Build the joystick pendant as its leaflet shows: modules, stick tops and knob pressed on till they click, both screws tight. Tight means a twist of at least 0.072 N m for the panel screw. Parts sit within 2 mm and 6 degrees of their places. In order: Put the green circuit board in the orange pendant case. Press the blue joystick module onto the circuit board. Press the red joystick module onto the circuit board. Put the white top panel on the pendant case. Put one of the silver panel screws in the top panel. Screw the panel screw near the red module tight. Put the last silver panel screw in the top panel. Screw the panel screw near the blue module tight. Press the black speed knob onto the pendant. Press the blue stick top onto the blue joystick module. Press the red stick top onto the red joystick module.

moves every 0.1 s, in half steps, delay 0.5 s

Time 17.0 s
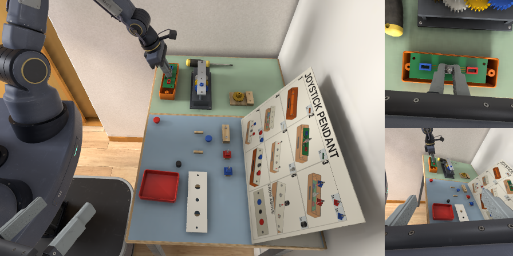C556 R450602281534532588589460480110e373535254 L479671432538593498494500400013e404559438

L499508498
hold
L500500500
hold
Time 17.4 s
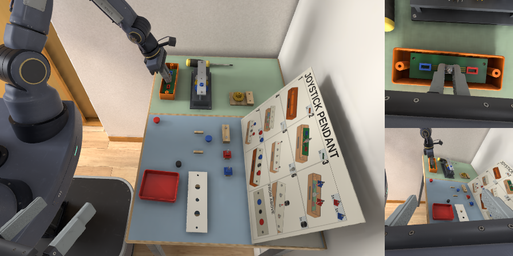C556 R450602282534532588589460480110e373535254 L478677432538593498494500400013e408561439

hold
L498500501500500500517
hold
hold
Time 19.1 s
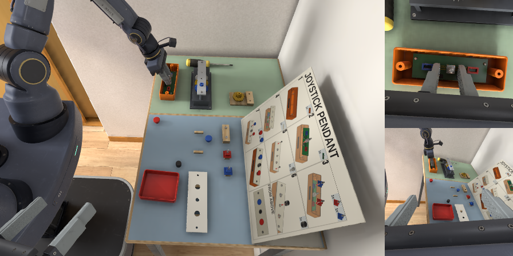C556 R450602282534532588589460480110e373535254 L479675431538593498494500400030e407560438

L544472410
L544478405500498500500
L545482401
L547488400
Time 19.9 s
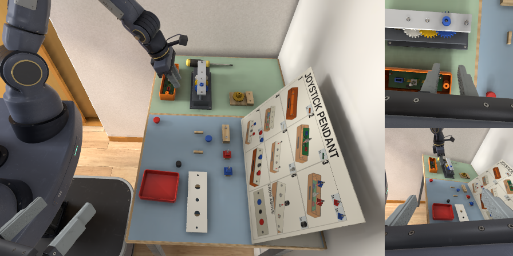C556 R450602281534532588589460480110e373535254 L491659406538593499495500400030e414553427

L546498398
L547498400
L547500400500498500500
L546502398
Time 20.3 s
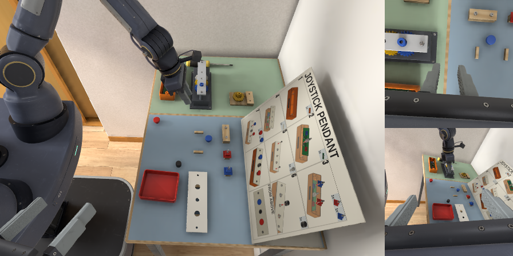C556 R450602281534532588589460480110e373535254 L501658385537593498496500400030e427556420

L546506398
L545508403
L543512408499498498500
L541514413
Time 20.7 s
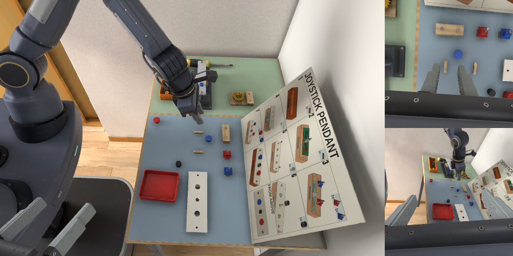C556 R450602281534532588589460480110e373535254 L511658364537593498497500400030e441561409

L531514432
L520514453
L510510477
L503506490
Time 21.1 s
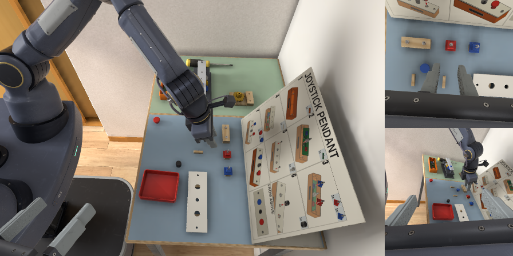C556 R450602281534532588589460480110e373535254 L521660344537593499498500400030e452569395

L500502500
hold
hold
hold
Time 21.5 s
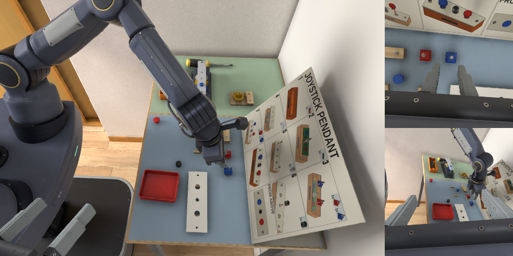C556 R450602281534532588589460480110e373535254 L526663333537593499498500400030e457575386

hold
hold
L499498503
hold
hold
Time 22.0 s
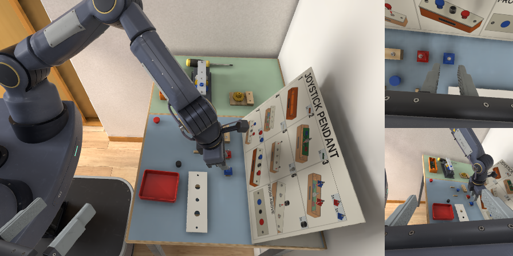C556 R450602281534532588589460480110e373535254 L527664333537593499498500400030e457575386

hold
L500508500
L503518501
L506534500
L511544500
L513548501501502502500
L513542501
L509528501
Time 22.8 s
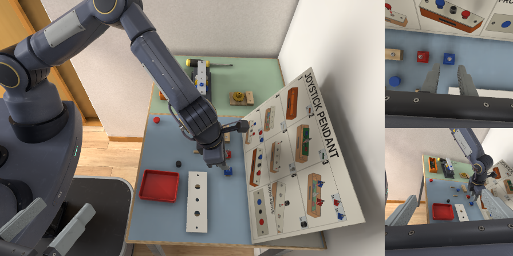C556 R450602281534532588589460480110e373535254 L527665333537593499498500400030e458576386

L504514500
L503506501
hold
L498498501
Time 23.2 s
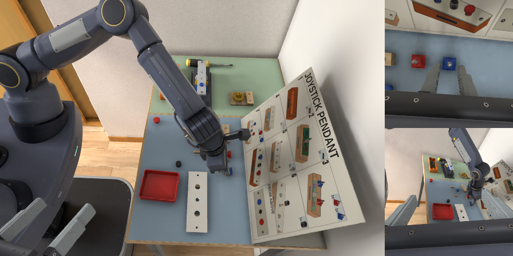C556 R450602281534532588589460480110e373535254 L530675333536593499497500400030e461583384

hold
hold
hold
L498498501500500500470
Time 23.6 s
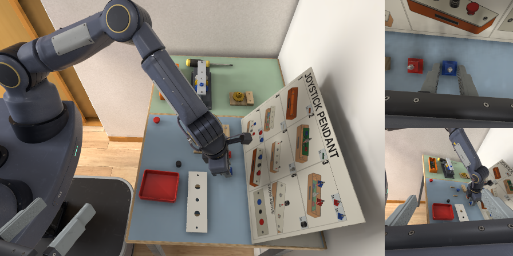C556 R450602281534532588589460480110e373535254 L531677333536593499497500400030e462584383

hold
hold
hold
hold
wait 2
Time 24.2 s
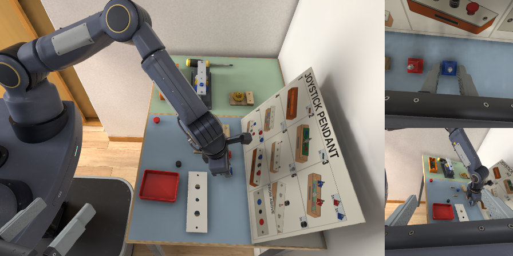C556 R450602281534532588589460480110e373535254 L531677333536593499497500400027e462584383

hold
L498492501
L497482503
L494466511
L489454521
L479442540
L470440561
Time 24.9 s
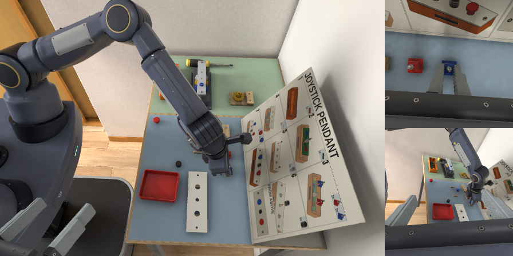C556 R450602281534532588589460480110e373535254 L531677333536593499497500400015e462584383

L464440577
L460442584500500500500
L459448587
L456456590
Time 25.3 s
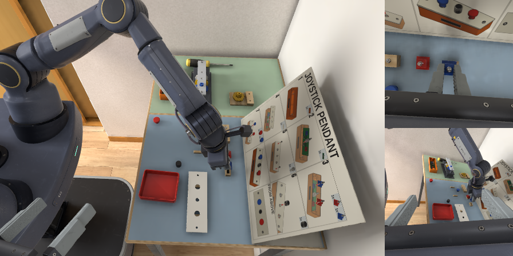C556 R450602281534532588589460480110e373535254 L529668337537593499497500400015e459578388

L454468591
L454478596501502502500
L452490601
L450496603
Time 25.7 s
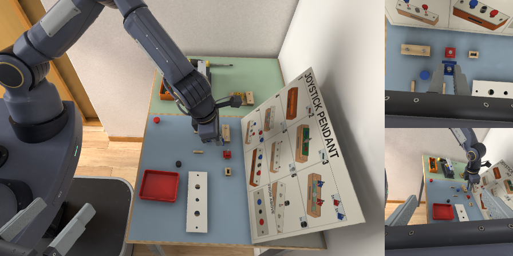C556 R450602281534532588589460480110e373535254 L521656354537593499497500400015e448566402

L452498601
L454498596
L453500598
L452500601500502500500
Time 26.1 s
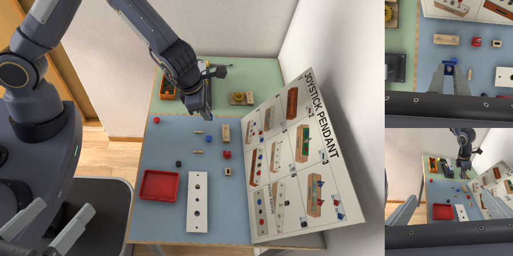C556 R450602281534532588589460480110e373535254 L512652373537593499496500400015e436559414

L450500602
L452504601
L453512598
L453522598
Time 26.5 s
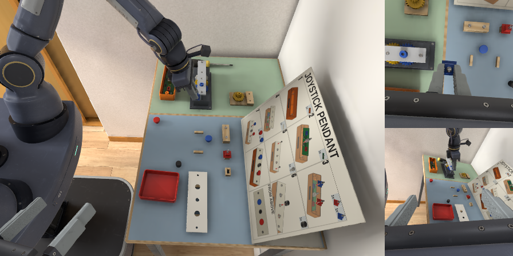C556 R450602281534532588589460480110e373535254 L502652393536593499496500400015e422554423

L453532594
L455538589500502500500
L458542585
L460540578
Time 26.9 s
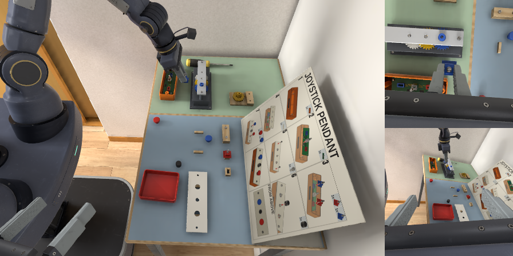C556 R450602281534532588589460480110e373535254 L492653413536593498495500400015e409552429

L470534559
L478528543
L489518521
L494510507
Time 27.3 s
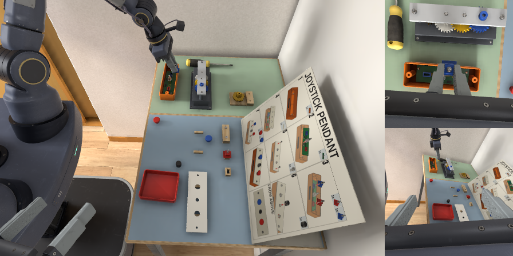C556 R450602281534532588589460480110e373535254 L483661432536593498494500400015e402556436

hold
hold
hold
hold
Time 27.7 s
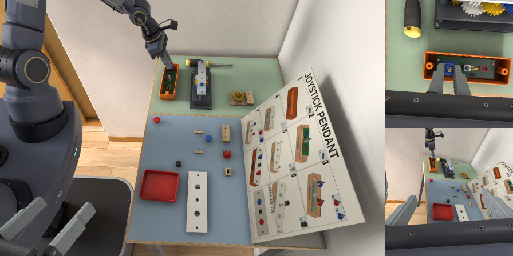C556 R450602282534532588589460480110e373535254 L479667442536593498494500400015e399560440

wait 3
L499500498
hold
hold
L497498499
hold
hold
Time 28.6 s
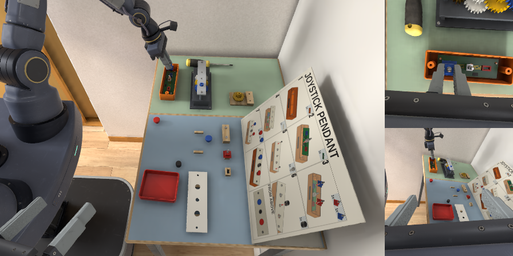C556 R450602282534532588589460480110e373535254 L479667442536593498494500400015e400560440

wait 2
L499504498
L499510496
L499522496
L500528496
L500526496
L499520498
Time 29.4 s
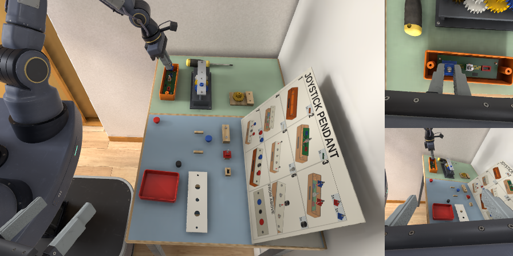C556 R450602282534532588589460480110e373535254 L479668441536593498494500400015e400560440

L497514499
L497512499
L497514499
L497518499
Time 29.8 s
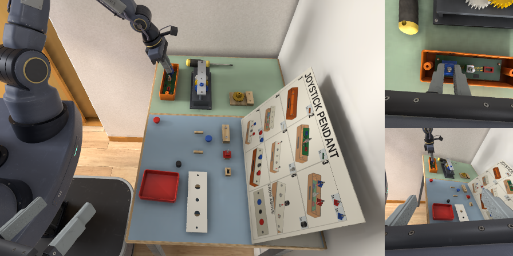C556 R450602282534532588589460480110e373535254 L479673441536593498494500400015e403563442

L497522499
hold
hold
hold
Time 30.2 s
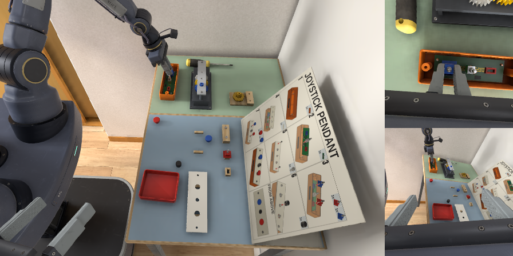C556 R449602281534532588589460480110e373535254 L479674441537593498494500400015e404563442

L497516499
L497506499
hold
L497498499
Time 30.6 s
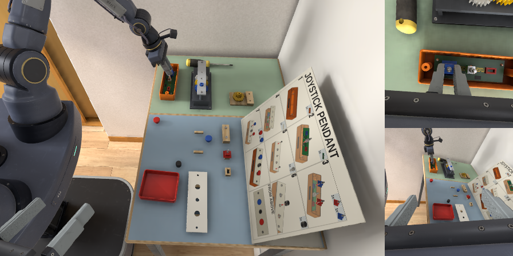C556 R449602281534532588589460480110e374535254 L479674441538593498494501400015e404563442

hold
hold
L497498499500500500515
hold
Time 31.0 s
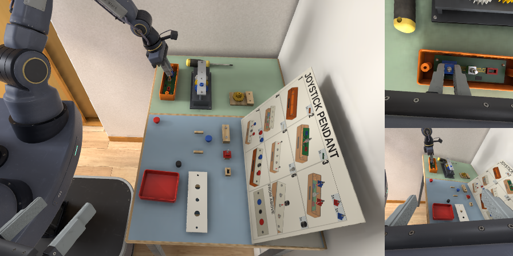C556 R450602282534532588589460480110e373535254 L479676441536593498494500400015e404564442

hold
hold
hold
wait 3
L500492500
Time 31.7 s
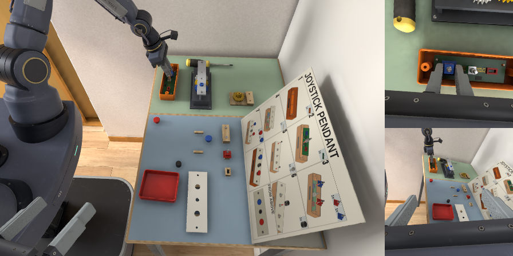C556 R450602282534532588589460480110e373535254 L479676440536593498494500400030e404564442

L500482500
L500464496
L501450491
L510442477
L519442460
L530444439
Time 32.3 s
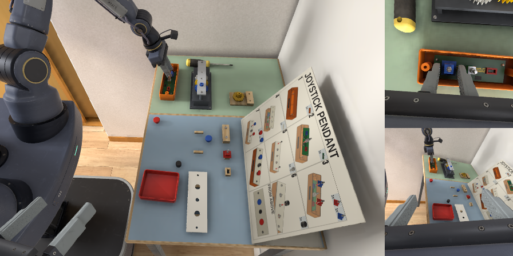C556 R450602282534532588589460480110e373535254 L479674441536593498494500400030e404563442

L536450423
L543458412500498500500
L545464407
L545474407
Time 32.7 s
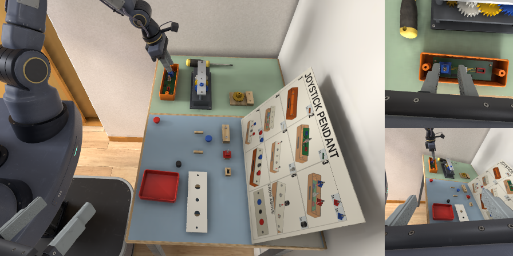C556 R450602282534532588589460480110e373535254 L481664436536593498494500400030e401557438

L543484408
L545492407
L547496406500498500500
L547498402
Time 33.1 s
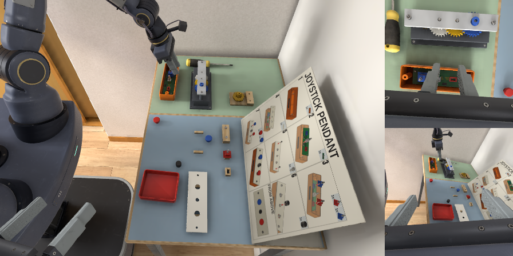C556 R450602281534532588589460480110e373535254 L490655419536593499495500400030e407553431

L545498403
L545500403
L546500404500500500500
L548504404e569532458
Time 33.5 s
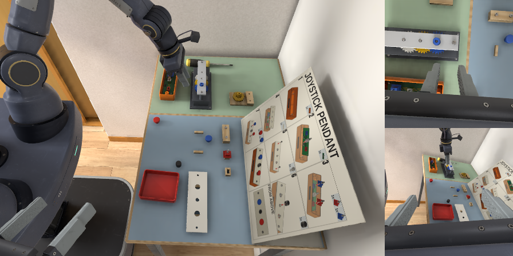C556 R450602281534532588589460480110e373535254 L500653401536593499496500400030e418554425

L546510404500498500500
L545518407
L543524408
L540528416
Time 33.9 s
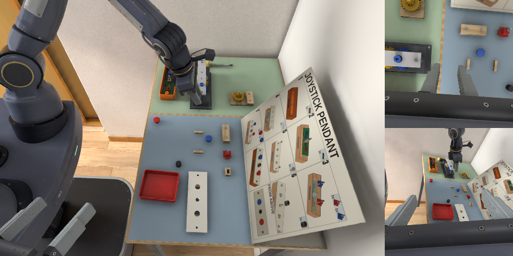C556 R450602281534532588589460480110e373535254 L510653381536593499496500400030e432558418

L536532423
L528530440
L519524460
L510514481
